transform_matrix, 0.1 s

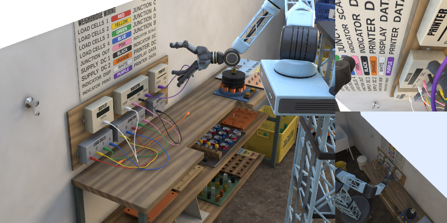R 522 -492 1190, 99 -9 -8, -8 -2 -100, 119, tips 0 -70 176, 30 124 157, 0 72 179, -30 128 154. Base. Camera 536 1766 2041, 1 -89 -45, -100 -1 1
matrix: -0.086 -0.080 0.993 0.522 -0.996 -0.021 -0.088 -0.492 0.028 -0.997 -0.078 1.190; gripper: 0.119; thumb: 0.000 -0.070 0.176; index: 0.030 0.124 0.157; middle: 0.000 0.072 0.179; ring: -0.030 0.128 0.154
base: 0.000 0.000 0.000

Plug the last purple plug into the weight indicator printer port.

matrix: -0.086 -0.081 0.993 0.522 -0.996 -0.022 -0.088 -0.492 0.029 -0.996 -0.079 1.190; gripper: 0.138; thumb: 0.000 -0.083 0.176; middle: 0.000 0.081 0.178; ring: -0.030 0.127 0.155
